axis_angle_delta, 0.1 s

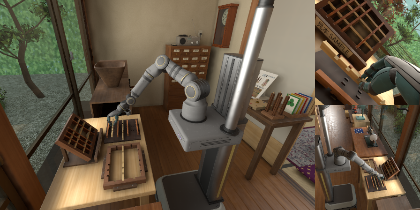R 526 -231 59, 14 0 -99, 99 -2 14, 6, tips 12 30 104, 18 48 105, 3 48 105. Base. Camera 424 675 649, -20 -87 -45, -98 21 2

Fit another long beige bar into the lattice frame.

position: 0.0 1.0 0.9; gripper: 0.3; thumb: 0.0 0.2 -0.1; index: 0.0 -0.1 0.0; middle: 0.0 -0.1 0.0
base: 0.0 0.0 0.0
